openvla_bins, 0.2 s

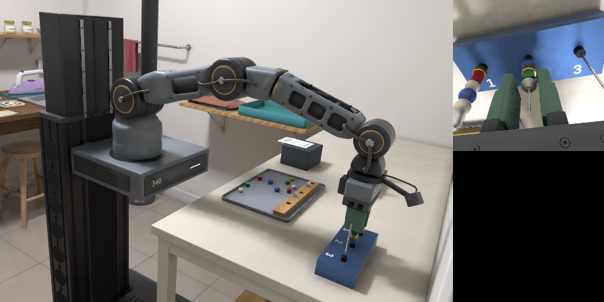R 278 152 822, -9 94 32, -55 23 -80, 23. Base. Camera 477, 8 -94 -32

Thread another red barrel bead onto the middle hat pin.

128 127 128 128 128 128 78 128 128 128
